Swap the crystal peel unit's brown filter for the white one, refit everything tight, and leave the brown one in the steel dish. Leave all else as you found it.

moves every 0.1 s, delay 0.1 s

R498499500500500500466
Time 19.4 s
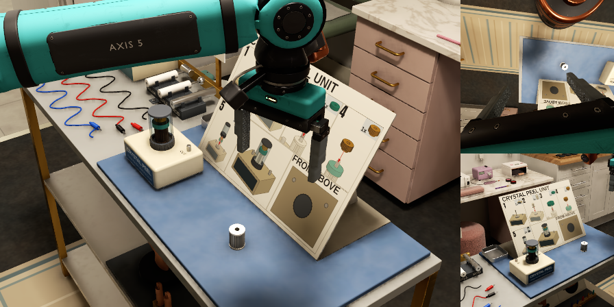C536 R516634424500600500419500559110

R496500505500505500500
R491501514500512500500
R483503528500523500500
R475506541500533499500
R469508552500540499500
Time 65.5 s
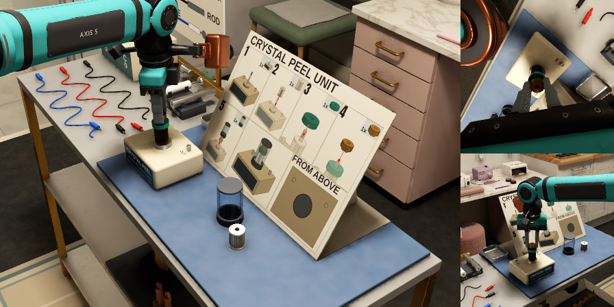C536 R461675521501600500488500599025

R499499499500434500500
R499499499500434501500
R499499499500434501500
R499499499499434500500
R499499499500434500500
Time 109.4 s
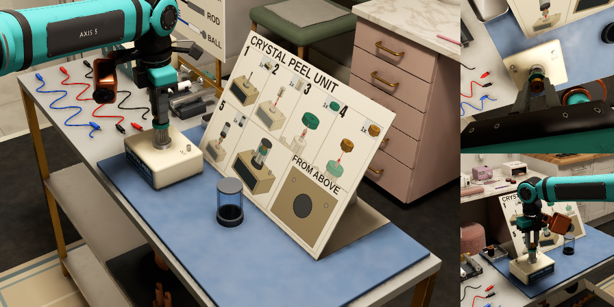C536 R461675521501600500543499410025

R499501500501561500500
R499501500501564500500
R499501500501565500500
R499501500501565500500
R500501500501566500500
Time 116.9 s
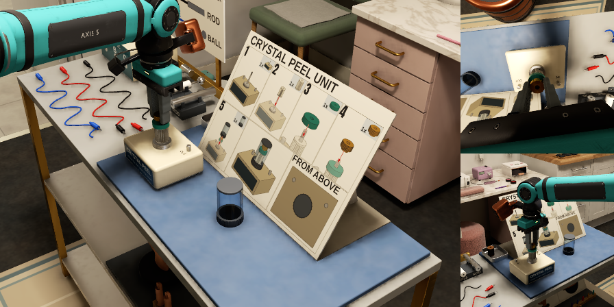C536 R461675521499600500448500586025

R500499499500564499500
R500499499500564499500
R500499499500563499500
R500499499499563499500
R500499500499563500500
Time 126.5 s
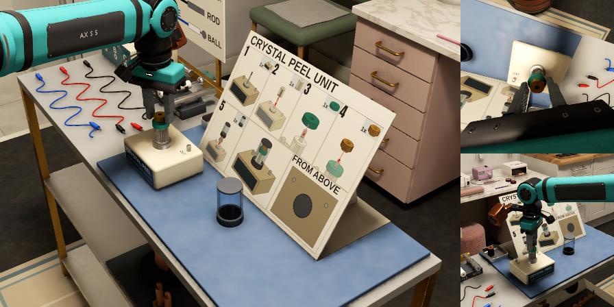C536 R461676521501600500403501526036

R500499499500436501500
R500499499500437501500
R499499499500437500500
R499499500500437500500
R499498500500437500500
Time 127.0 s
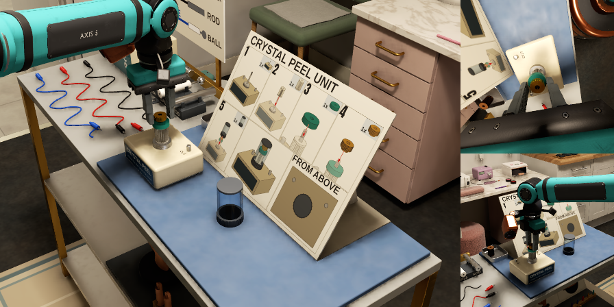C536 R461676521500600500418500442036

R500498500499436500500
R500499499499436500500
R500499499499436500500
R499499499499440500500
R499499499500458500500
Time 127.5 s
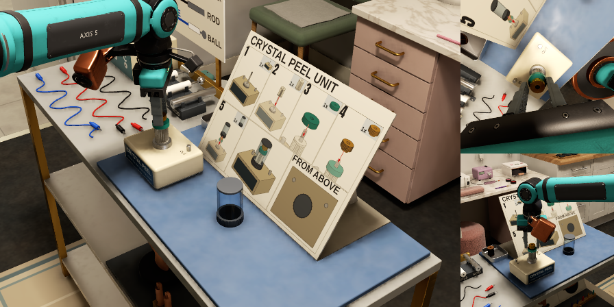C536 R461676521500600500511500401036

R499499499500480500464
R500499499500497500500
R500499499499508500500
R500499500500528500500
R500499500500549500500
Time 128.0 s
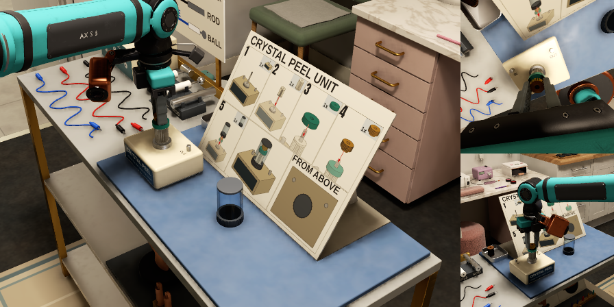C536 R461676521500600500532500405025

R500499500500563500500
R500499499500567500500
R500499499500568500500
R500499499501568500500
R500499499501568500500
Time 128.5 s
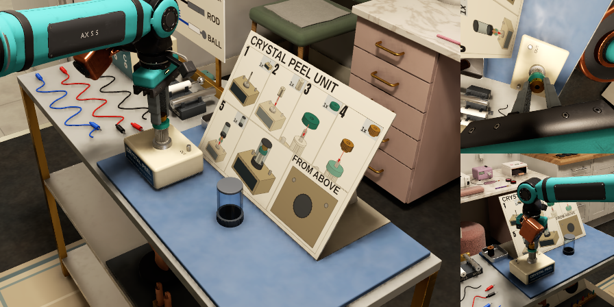C536 R461676521500600500452500413025

R500499499500568499500
R500499499500568499500
R500499499500568499500
R500499499501568499500
R500499499501568499500
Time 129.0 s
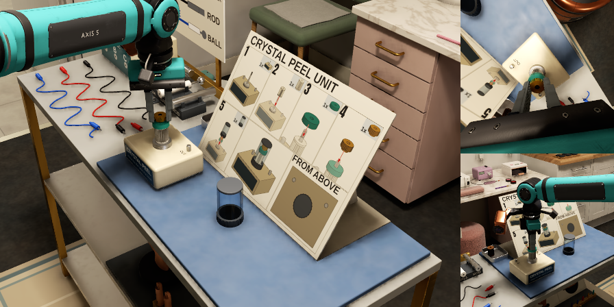C536 R461676521500600499400500508025

R500499499500568499500
R500499499500568499500
R500499499500568499500
R500499499500567499500
R500499499500567499500
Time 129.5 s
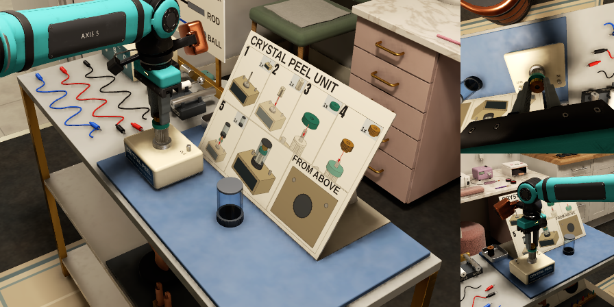C536 R461676521499600500457500590025

R499499499500568499500
R499499499499568500500
R499499499499567500500
R500499499500561500500
R500499499500555500500
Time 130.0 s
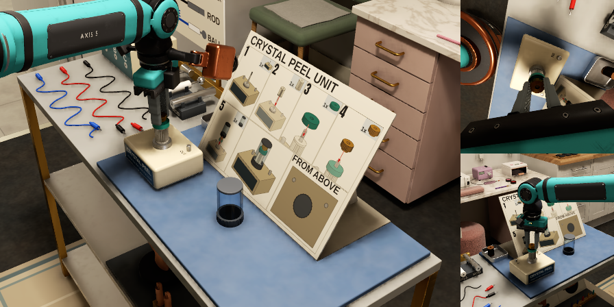C536 R461676521500600500546500589025

R500499499500545500500
R500499500500536500500
R500499500500522500500
hold
R500499500500505500500
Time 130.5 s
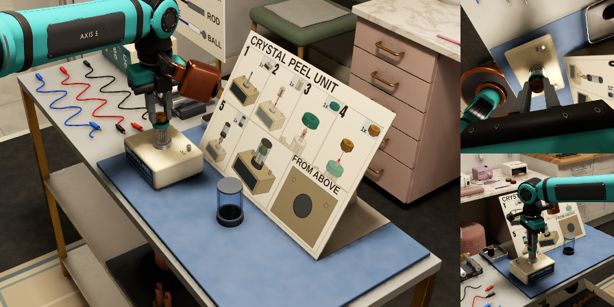C536 R461676521500600500591500542024

hold
R500499499500502500500
R500499499500502500500
R500499499500507500500
R500499499500512500500
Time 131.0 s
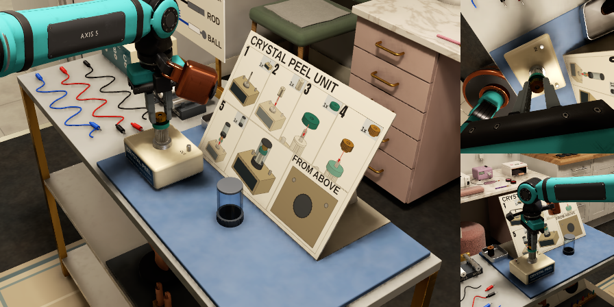C536 R461676521500600500592500540024

R499499500500515500500
R499499500500514500500
R500499500500511500500
R500499499500508500500
R500499499500506500500
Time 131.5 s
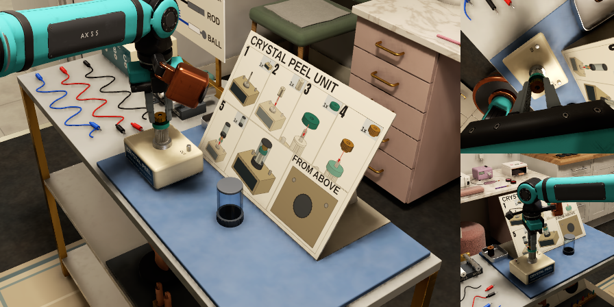C536 R461676521500600500597500523025

hold
hold
hold
R500499499500501500511
hold
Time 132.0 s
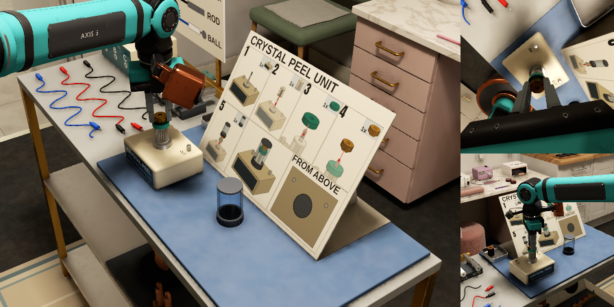C536 R461676521500600500598500520025

hold
hold
R499497499500498500500
R499490499500492500500
R500483498500483500500
R506478491501472500500
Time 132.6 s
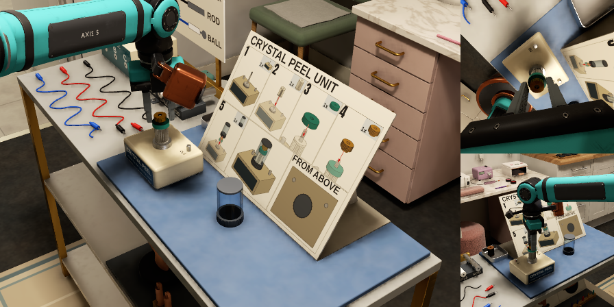C536 R461674521500600500597500525036

R514478482501462500500
R526483468501456500500
R534490457500454499500
R540497450500454499500
R542502448500454499540
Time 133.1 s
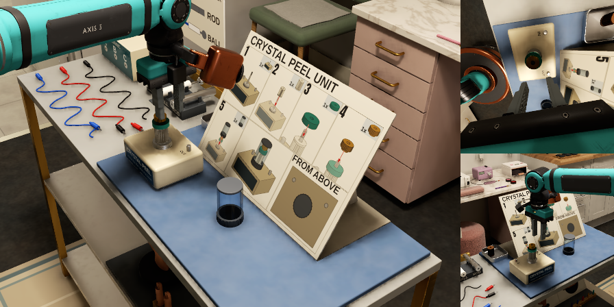C536 R469668512499600500571500570036

R542507448500454499500
R542509448500454499500
R540512450500454499500
R538515452500454499500
R532518459500454499500
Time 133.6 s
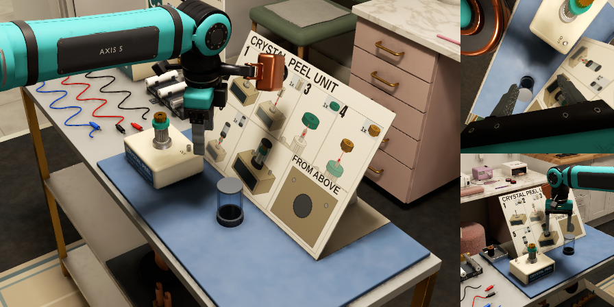C536 R489671488499600501502499600076

R526518468500455499500
R517516479499462499500
R509514487499471499500
R504509494500483500500
R500504497500492500500
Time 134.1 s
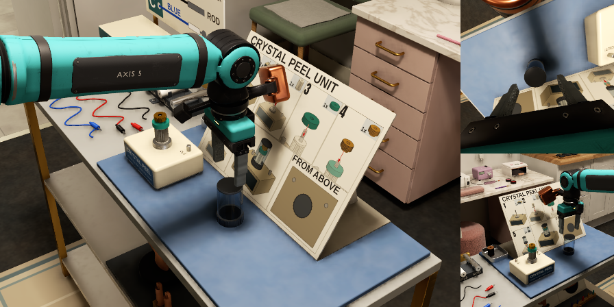C536 R498679476500600500447500585076

hold
hold
hold
hold
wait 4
R498507500
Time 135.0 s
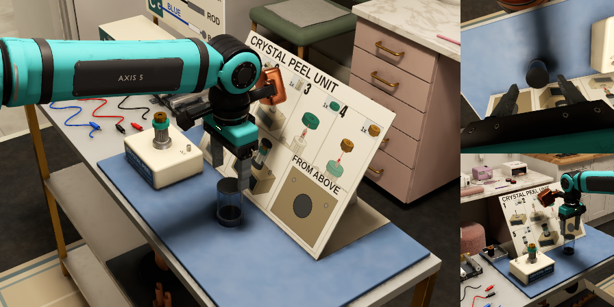C536 R498680476500600500443500582076

R498517500
R498529500
R499535500
R499531500
R499523500
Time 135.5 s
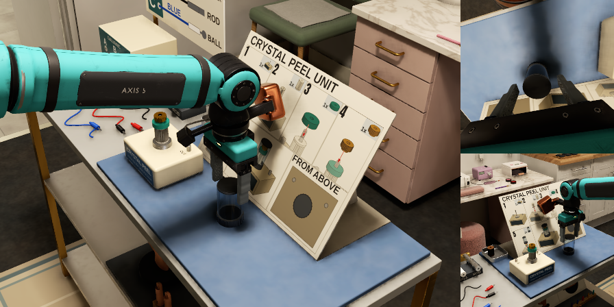C536 R498691476500600500443500582076

R499512499
hold
hold
R499499500500500500460
R499499500500500500460
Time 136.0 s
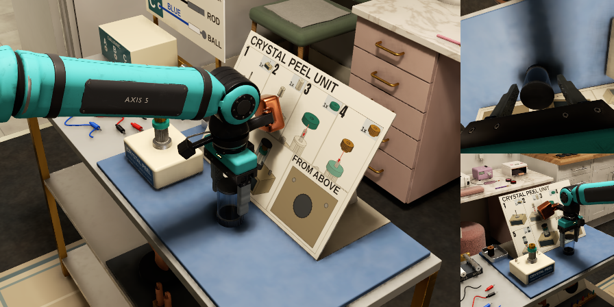C536 R498695476500600500443500582076

R499499500500500500460
R499498500500500500460
R499498500500500499490
R499498500500500499490
R499499499500500500490
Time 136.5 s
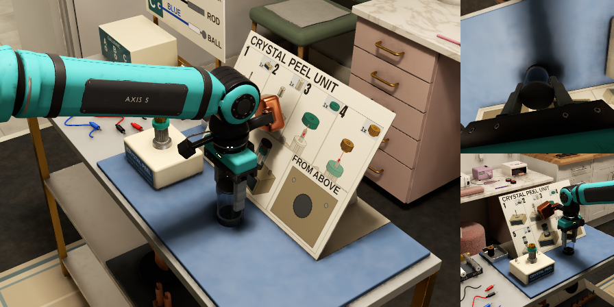C536 R498695476500600500443500582050

R499499499
hold
hold
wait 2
R498490500
R497479502500499500500
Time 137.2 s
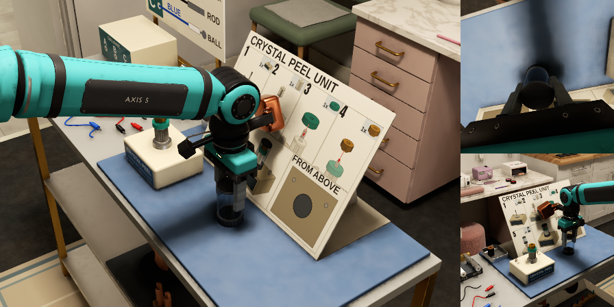C536 R498695476500600500443500582050

R491465509500493499500
R484455518500484500500
R476452528500473500500
R469453536500465500500
R464457542501460500500
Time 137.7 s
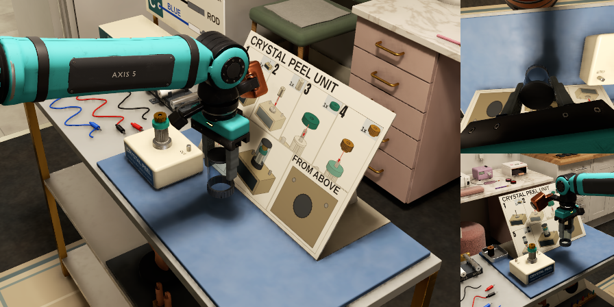C536 R492679483501600499427501568050

R461460545501458501500
R459465547500457501500
R459469549500457501500
R459473549500457501500
R459477548500457501500
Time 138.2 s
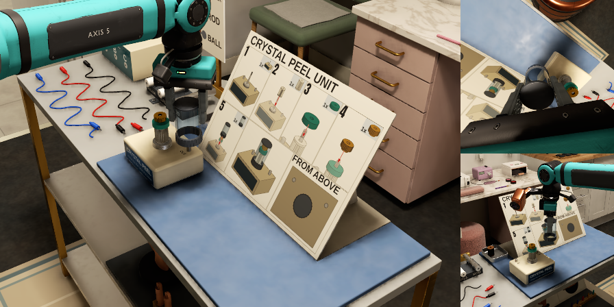C536 R475663503501600499401501511050

R463484543500457501500
R468492537500458501500
R478501526500464501500
R486506517500473501500
R493506508501484501500
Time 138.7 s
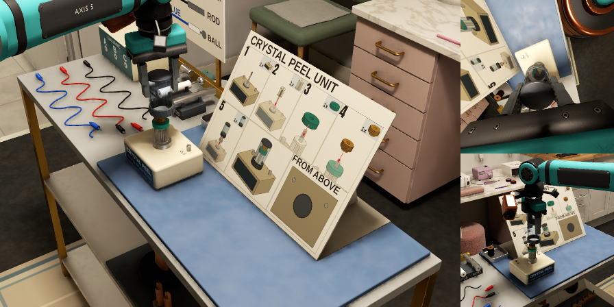C536 R462659520501600499412501452050

hold
hold
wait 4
R500499498
hold
hold
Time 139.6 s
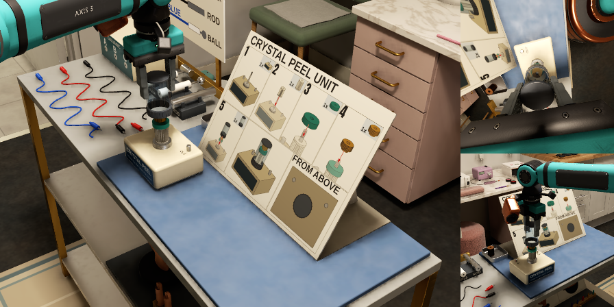C536 R461660521500600500417500444050

hold
R499505499
R499513499
R499525499
R500534499
R500537500
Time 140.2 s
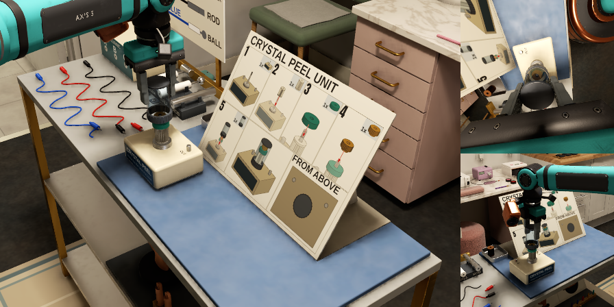C536 R461666521500600500417500444050

R500534499
R499526499
R499517499
R499509499
hold
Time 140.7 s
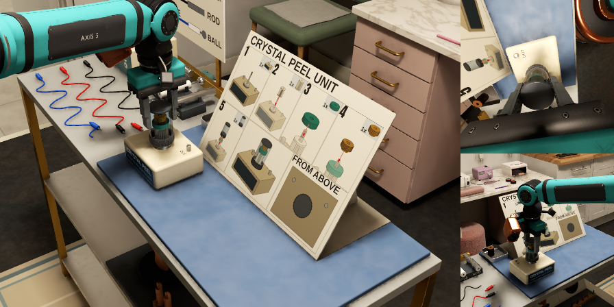C536 R461679521500600500417500444050

hold
R499501500500509500500
R500501500500521500500
R500501500500539500500
R500501500500553500500
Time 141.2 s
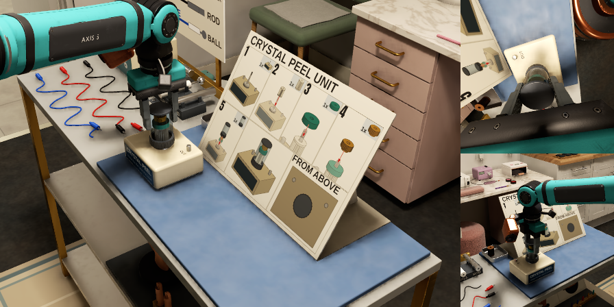C536 R461679521500600500410500456050

R500501500500562500500
R500501500500564500500
R500501500500565500500
R500501499500565500500
R500501499500566500500
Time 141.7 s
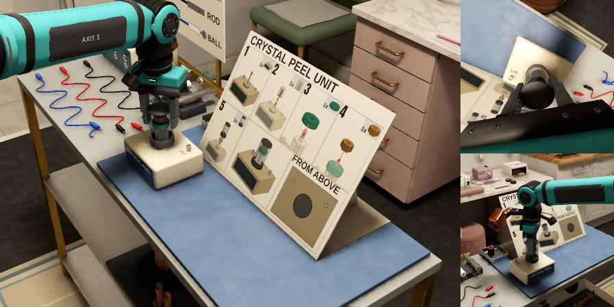C536 R461679521500600500407500536050

R499501499500566500500
R499501499500566500500
R499501499500565500500
R499501499500565500500
R499501499500565500500
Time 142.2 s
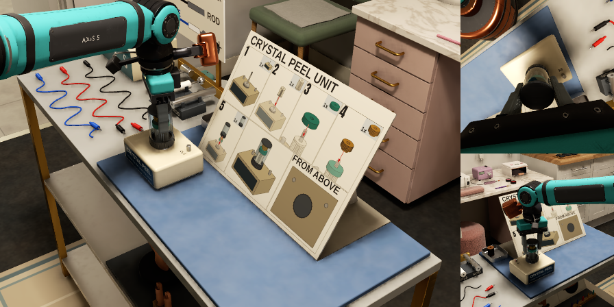C536 R461679521500600500489500599050

R499501499500566500500
R499501499500566500500
R499501499500566500500
R499501500500565500500
R499501500500565500500
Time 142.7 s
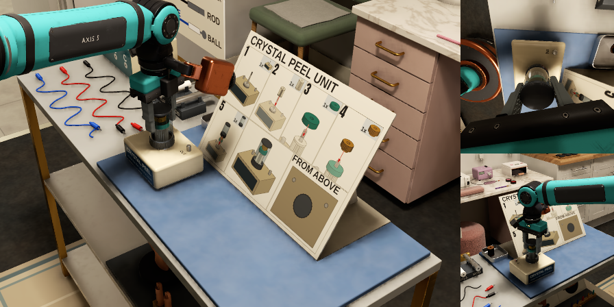C536 R461679521500600500578500563050

R499501500500565500500
R499501499500566500500
R499501499500562500500
R499501499500544500500
hold
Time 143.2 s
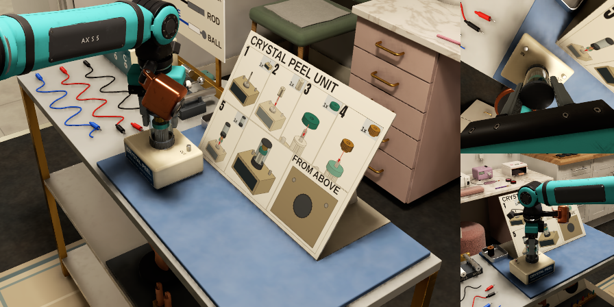C536 R461679521500600500598500480050

hold
R499501500500502500500
hold
hold
R499501499500497500512
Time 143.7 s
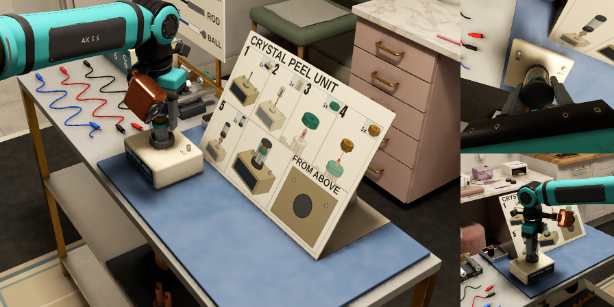C536 R461679521500600500592500461050

R499501499500491500500
R500500499500474500500
R500498499500455500500
R500498499500442500500
R499499500500437500500
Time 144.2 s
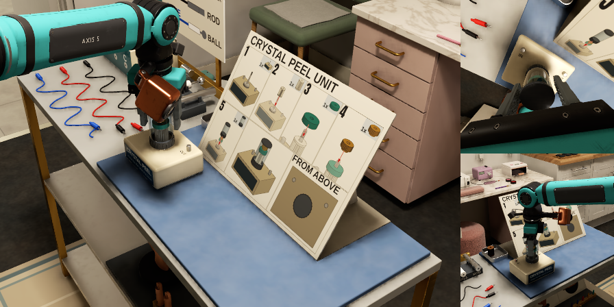C536 R461680521500600500599500487062

R499499500500437500500
R499499499500437499500
R500498499500437499500
R500498499501436500500
R500498499501436500500
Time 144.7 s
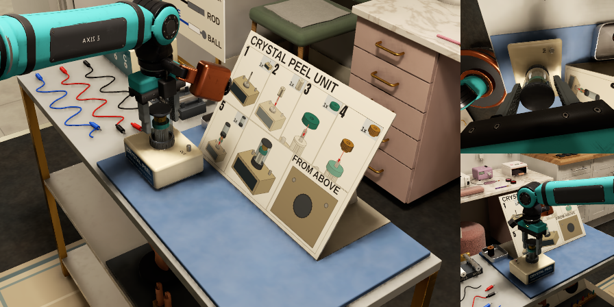C536 R461680521500600499567500574062

R499499499501437500500
R499499499501437500500
R499499499500437500500
R500498499500437500500
R500498499500437500500
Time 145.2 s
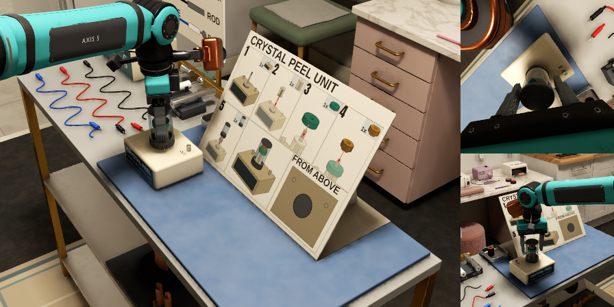C536 R461679521500600499467501594062

R500498499501436500500
R500499500501436500500
R499499500500437501500
R499499499500437501500
R500498499500437501500
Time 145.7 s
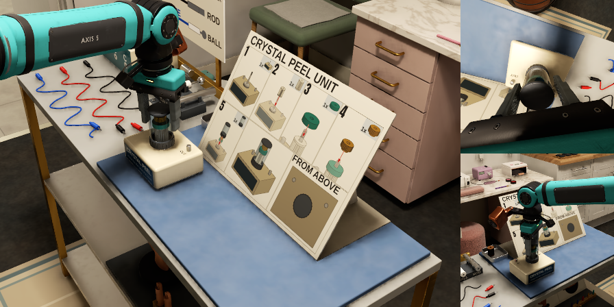C536 R461679521501600500406501535062

R500498499500437500500
R500498499500437500500
R499499500500436500500
R499499499500436501500
R500499499500440501500
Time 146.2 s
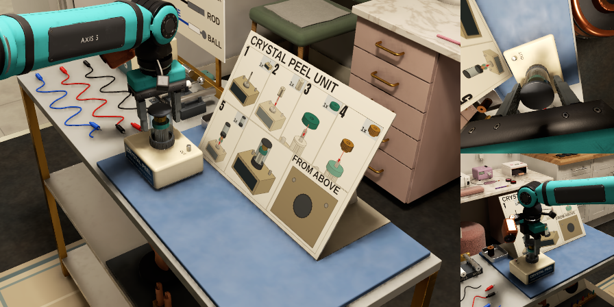C536 R461679521501600500424501435062

R500499499499458501500
R500499500499480500460
R499499500500497500460
R499499499500508500460
R500499500500527500490
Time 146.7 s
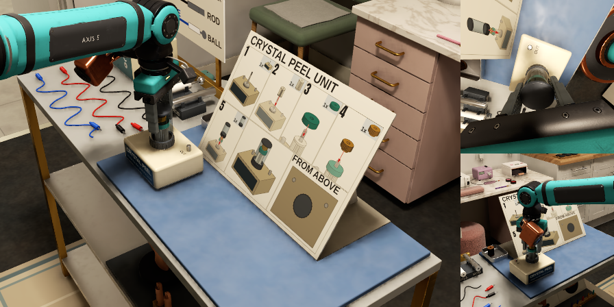C536 R461679521500600500460500408051

R499499499500546500490
R499499499500559500490
R499499499500563500500
R499499499500563500500
R499499499500563500500
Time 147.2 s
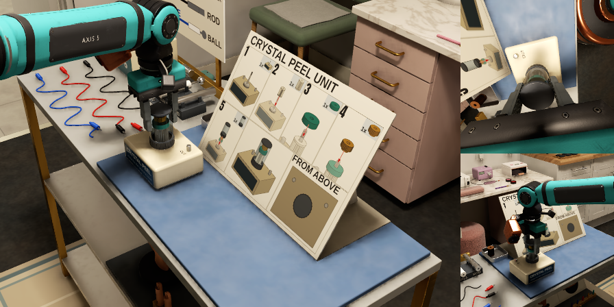C536 R461679521500600500409500459050

R499499500500563500500
R499499500500563500500
R499499500500564500500
R499499499500564500500
R500499499500564500500
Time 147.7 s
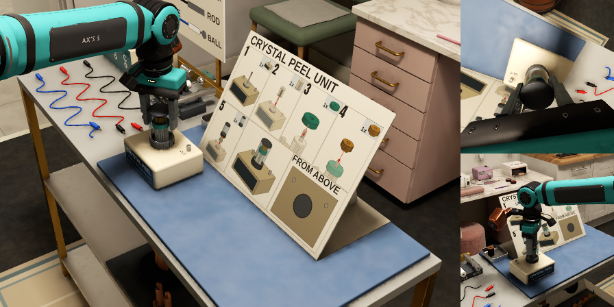C536 R461679521500600500415500552050

R499499499500563500500
R499499500500563500500
R499499500500563500500
R499499500500563500500
R499499500500564500500
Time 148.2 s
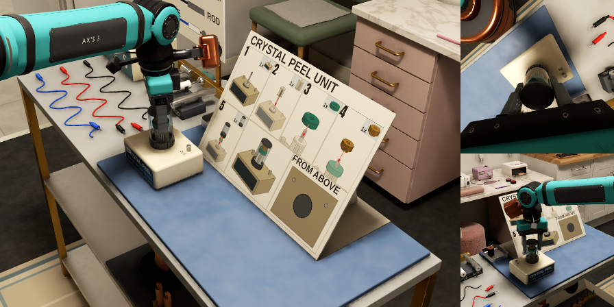C536 R461679521500600500494500600050

R499499500500564500500
R499499500500564500500
R499499500500563500500
R499499500500563500500
R499499500500563500500
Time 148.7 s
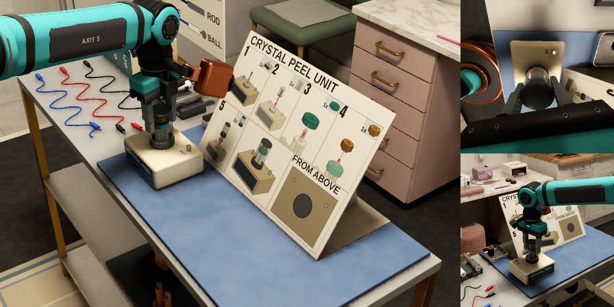C536 R461680521500600500579500561050

R499499500500563500500
R500499500500563500500
R500499500500560500500
R499499500500542500500
R499499500500522500500
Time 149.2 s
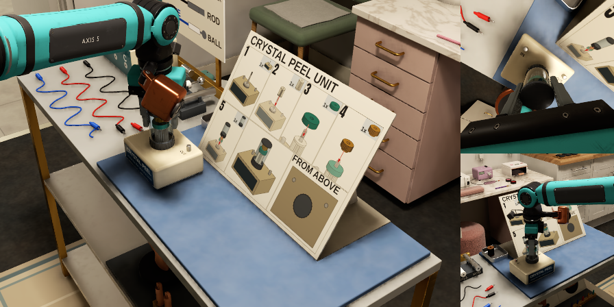C536 R461680521500600500598500479050

hold
hold
hold
R499499500500496500512
R499499500500490500500
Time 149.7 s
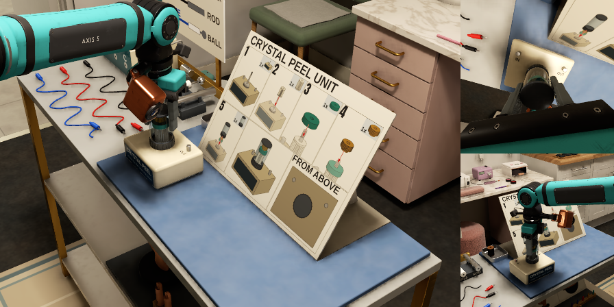C536 R461680521500600500592500461050

R500499499500473500500
R500499499500455500500
R500498499500442500500
R499498499500437500500
R499499499500436500500
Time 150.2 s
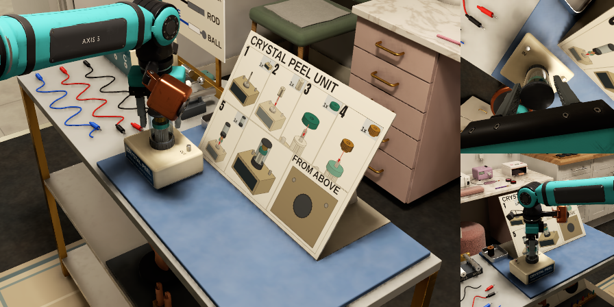C536 R461680521500600500599500515062

R499499499500436499500
R500499499500436499500
R500499499500437499500
R500499499501437500500
R499499499501437500500
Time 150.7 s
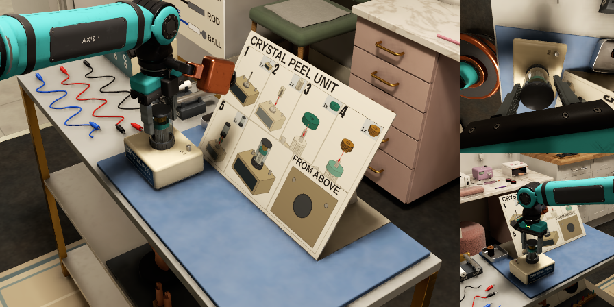C536 R461680521500600499543501590062

R499499499501437500500
R499499499500436500500
R500499500500436500500
R500499500500436500500
R500498499501437500500
